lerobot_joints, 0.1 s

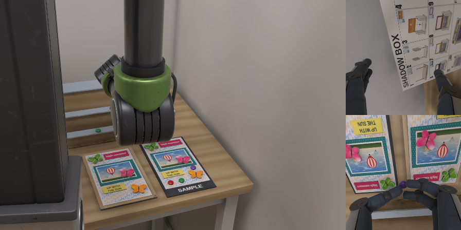R joints -8 -9 92 -40 -78 -88, 427 -243 46, 7 2 -100, -24 97 0, 3, tips 0 -10 129, 12 13 131, -12 6 129. L joints 17 6 114 -13 -113 -19, 552 394 286, 67 23 -71, -74 9 -66, 126, tips 0 75 145, 12 -74 147, -12 -74 147. Torso joints 788. Camera -584 -170 740, 85 -14 -51, -13 -99 5
{"right_j1.pos": -7.7, "right_j2.pos": -8.6, "right_j3.pos": 91.7, "right_j4.pos": -40.4, "right_j5.pos": -77.7, "right_j6.pos": -87.8, "right_grip.pos": 2, "right_thumb_x.pos": 0.0, "right_thumb_y.pos": -10.2, "right_thumb_z.pos": 129.0, "right_index_x.pos": 11.5, "right_index_y.pos": 13.2, "right_index_z.pos": 130.9, "right_middle_x.pos": -11.5, "right_middle_y.pos": 5.6, "right_middle_z.pos": 129.3, "left_j1.pos": 17.2, "left_j2.pos": 5.9, "left_j3.pos": 113.9, "left_j4.pos": -13.4, "left_j5.pos": -113.2, "left_j6.pos": -18.6, "left_grip.pos": 100, "left_thumb_x.pos": 0.0, "left_thumb_y.pos": 75.2, "left_thumb_z.pos": 145.4, "left_index_x.pos": 11.5, "left_index_y.pos": -74.1, "left_index_z.pos": 146.5, "left_middle_x.pos": -11.5, "left_middle_y.pos": -74.1, "left_middle_z.pos": 146.5, "t1.pos": 787.9}

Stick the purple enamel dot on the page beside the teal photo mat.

{"right_j1.pos": -11.6, "right_j2.pos": -19.9, "right_j3.pos": 98.7, "right_j4.pos": -41.5, "right_j5.pos": -74.9, "right_j6.pos": -80.0, "right_grip.pos": 0, "right_thumb_x.pos": 0.0, "right_thumb_y.pos": -7.4, "right_thumb_z.pos": 127.6, "right_index_x.pos": 11.5, "right_index_y.pos": 9.2, "right_index_z.pos": 128.9, "right_middle_x.pos": -11.5, "right_middle_y.pos": 5.4, "right_middle_z.pos": 129.4, "left_j1.pos": 17.2, "left_j2.pos": 6.0, "left_j3.pos": 113.8, "left_j4.pos": -13.4, "left_j5.pos": -113.2, "left_j6.pos": -18.5, "left_grip.pos": 100, "left_thumb_x.pos": 0.0, "left_thumb_y.pos": 75.2, "left_thumb_z.pos": 145.4, "left_index_x.pos": 11.5, "left_index_y.pos": -74.1, "left_index_z.pos": 146.5, "left_middle_x.pos": -11.5, "left_middle_y.pos": -74.1, "left_middle_z.pos": 146.5, "t1.pos": 787.9}
